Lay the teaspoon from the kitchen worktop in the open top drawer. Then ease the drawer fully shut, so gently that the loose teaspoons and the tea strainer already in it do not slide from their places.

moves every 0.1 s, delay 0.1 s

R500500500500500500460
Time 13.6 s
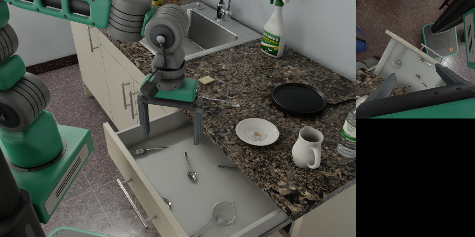C538 R494633404500600500403500524110e406547426

R501500503500499500460
R503501509500497500460
R507504520500493500460
R511506531500488500460
R514508541500485500460
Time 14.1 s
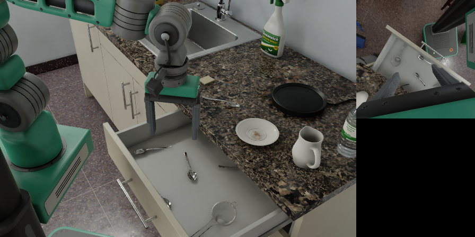C538 R496634409500600500402500517086e406547426

R516509547500483500460
R518509551501482500460
R518509551501481500467
R518509550501481500500
R518510551501481499500
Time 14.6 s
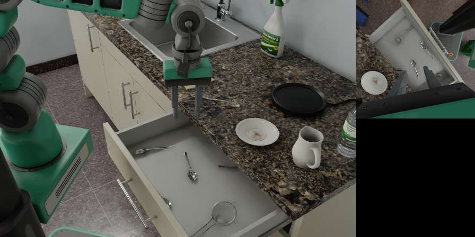C538 R505638434499600499401499486041e414548428

R518510552501481499500
R518510551501481499500
R518509550501481500500
R518509550501482500500
R519511551501481500500
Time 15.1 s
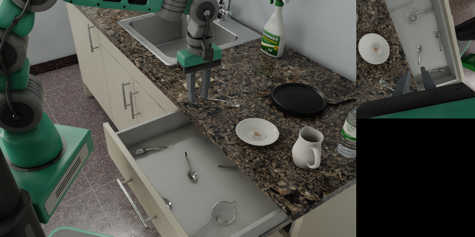C538 R513643460499600500411499454030e426552435

R519512551501481499500
R520515549501481499500
R520518547501482499500
R520522544501482500500
R521525541501482499500
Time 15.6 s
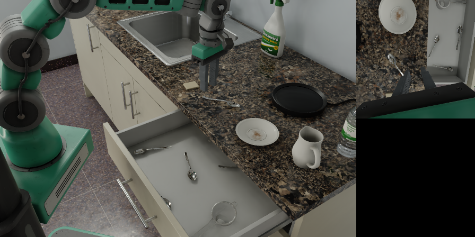C538 R523651485500600500431499428030e440560446

R519527532500484499500
R516527522500487499500
R511522512501490499500
R507515505501494499500
R504508501501497500500
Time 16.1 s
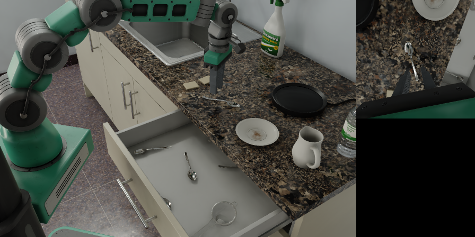C538 R530663498500600499450499413030e450573455

hold
hold
hold
hold
R500507501
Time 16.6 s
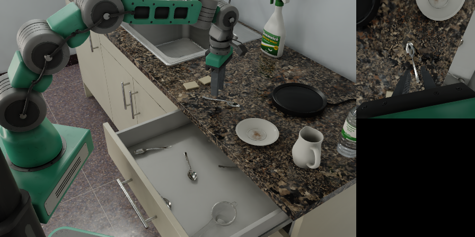C538 R531665498500600500451500413030e452574455

R500515501500501499500
R500521502500502499500
R500521502500502500470
R499518501
R500512501500501500500
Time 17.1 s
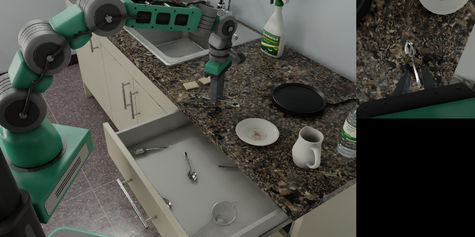C538 R531673499500600500449500414030e453576456

R500505500
hold
hold
hold
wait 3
R499493499
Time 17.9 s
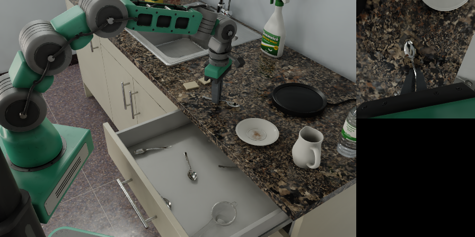C538 R531675499500600500449500414006e453577457

R497486497
R491477489500502500500
R483475479500504500500
R475480467500507500500
R468489460499509501500
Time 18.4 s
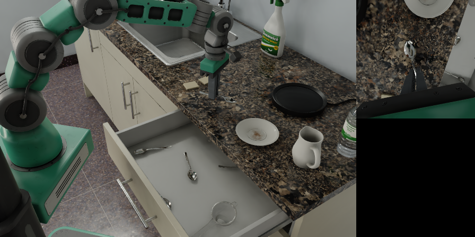C538 R526666493501600501445501416006e448571453

R465496457499510501500
R465499455499510501500
R464500454500511501500
R465501455500511501500
R464502456499511501500
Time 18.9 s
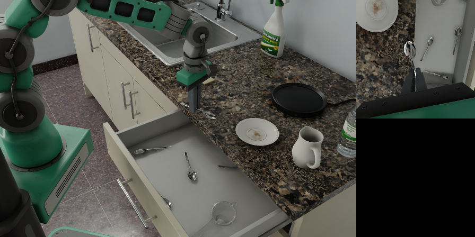C538 R509664470501600501431501428006e432557441

R465506456499511501500
R467515459499511500500
R471526463499510500500
R477539471499510501500
R485547480499509501500
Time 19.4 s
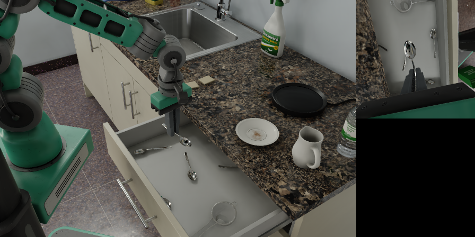C538 R493672450501600500419501442006e418552432

R492552489500506500500
R497551495500503499500
R498545498
R500537500
R500525501
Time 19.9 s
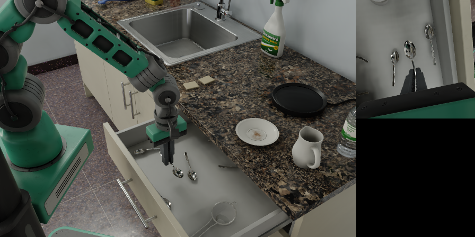C538 R489697445500600500414500448006e429558433

R501515501
R501507500
R500502500
hold
hold
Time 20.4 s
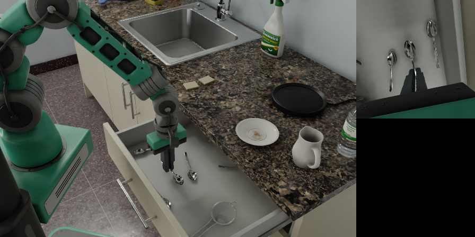C538 R489703445500600500414500448006e434561434

hold
R500506500
R500513500
R500517500500501500500
R500515500
R500511500
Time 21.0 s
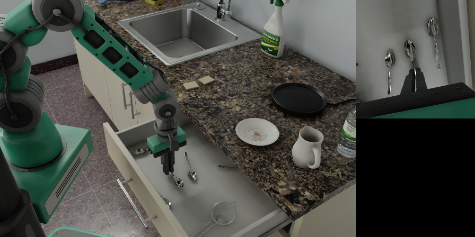C538 R490707445500600500414500449006e436563435

R500507500500500500518
hold
hold
R500500500
hold
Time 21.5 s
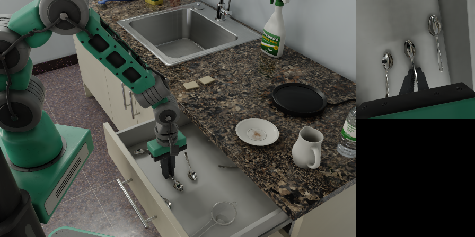C538 R489711445500600500414500449015e439565435

hold
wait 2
R500494500
R500486500500500500506
R500473501500500499500
R500462501501500498500
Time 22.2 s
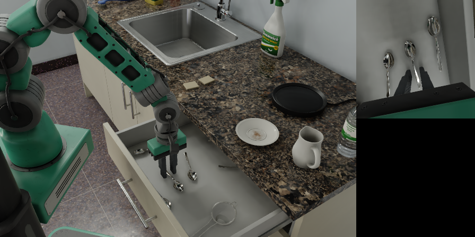C538 R490709445500600500414500449024e437564435

R500453500502500496500
R499448497503500495500
R493450491503500495500
R486454483503500496500
R477465474503500496500
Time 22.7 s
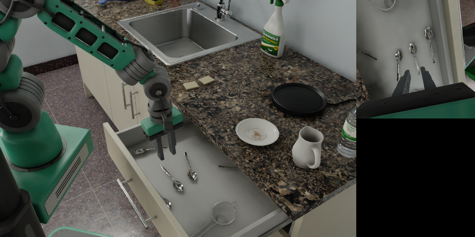C538 R488685444508600504414509449030e417553430

R471477466504499495500
R468489461504500495500
R467496460503500495500
R466500459502500495500
R466502460503500495500e474507525
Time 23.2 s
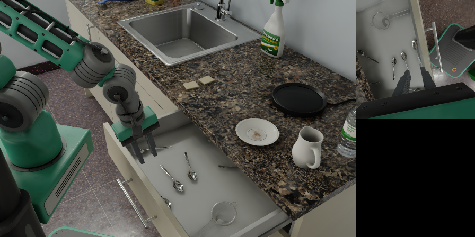C538 R474674427518598510416520450030e390550429

R468511462503500496500
R473522465503500496500
R485536478503500495500
R496546491502500495500
R505547501501500497500
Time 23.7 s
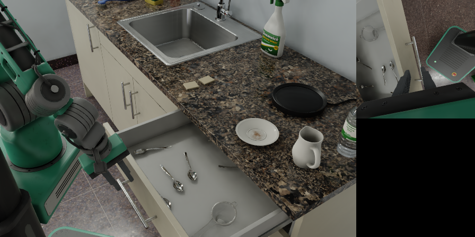C538 R461682410527595516419531451030e389552436

R509543504
R509535505
R508528505500500499470
R506518504
R504511502
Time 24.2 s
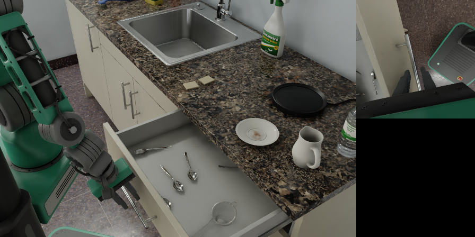C538 R464702411529594518420534451030e407556421

R501505501
R500502500
hold
hold
hold
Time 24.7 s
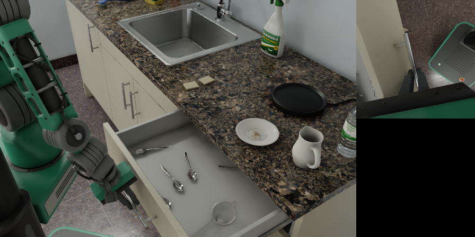C538 R465705412530594518420535451012e410557419

hold
R503500502
R508500504
R516500509
R523500514500500499500
R531500518502500496500
R537500521504500493500
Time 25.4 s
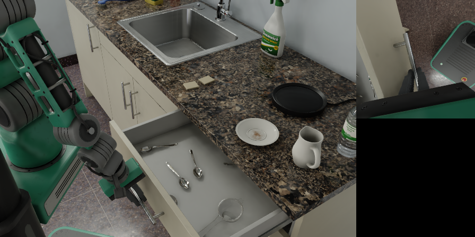C538 R471705416530594518420534452012e413558419

R540499523505500491500
R541499524505500491500
R541499524505500491500
R540499524506500491500
R540499523506500491500
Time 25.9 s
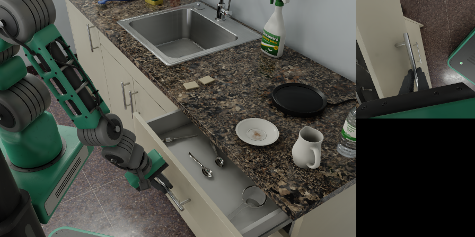C538 R491705428542587525425549455012e422562418

R540499523505500491500
R540498523505500491500
R540498523505500491500
R538498522505500491500
R536498520505500492500
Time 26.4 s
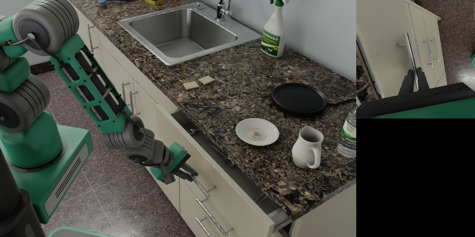C538 R511704440554578532433563460012e433568419

R530498517
R524498514502500497500
R518499510
R513499507
R510499505500500499500
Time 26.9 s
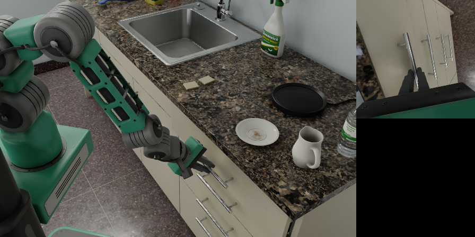C538 R524704448558574535437568462012e441574421

R508499504
R508499504
R507499503
R507499503
R506499503
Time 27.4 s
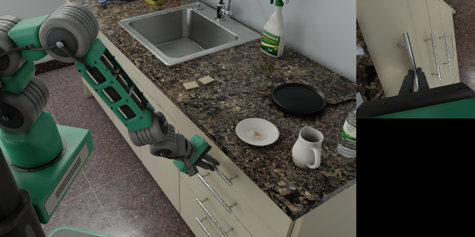C538 R528704450558573535437568462012e442575423

R505499502
R504499502
R502499501
R503499501
R503499501
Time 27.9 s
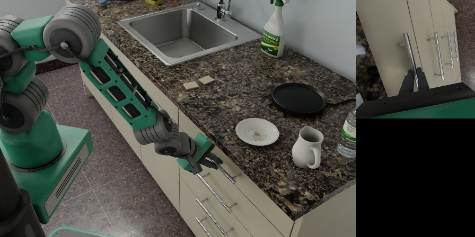C538 R530704451558573535437568462012e444575424

hold
hold
R500500500500500500500
hold
hold
hold
R500500500500500500512
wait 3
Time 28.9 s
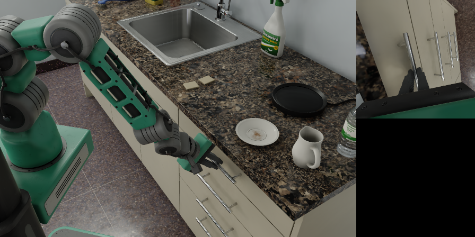C538 R530704451558573535437568462012e444575424

hold
hold
R499499500
R498495499
R495490496
R488483492
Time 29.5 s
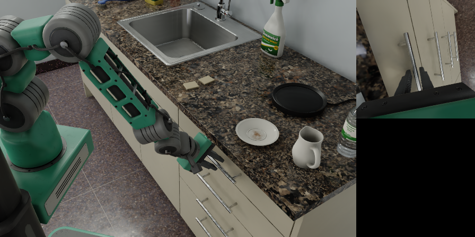C538 R530703451558573535437568462024e443575424

R479479487
R469478482
R465482479500500500540
R467486480500500500540
R473491484500500500540
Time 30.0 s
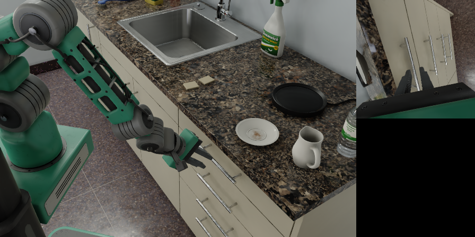C538 R518694444559573535437568462024e431566421

R481494489500499500540
R489497494500499500537
R496499497
hold
hold
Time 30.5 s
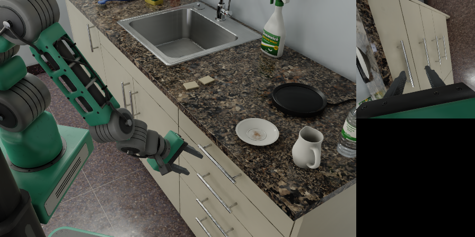C538 R510691439559573535438569462059e424563419

hold
hold
hold
hold
hold
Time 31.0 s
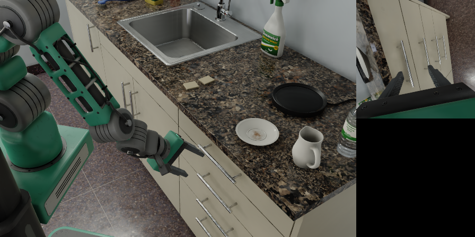C538 R510691439559573535438568462069e424563419

hold
hold
hold
hold
hold
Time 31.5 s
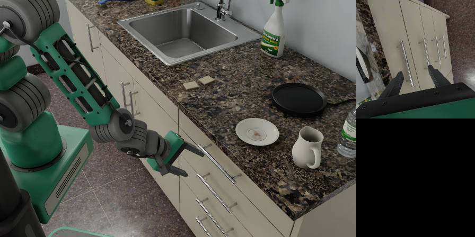C538 R510691439559573535438568462069e424563419

done
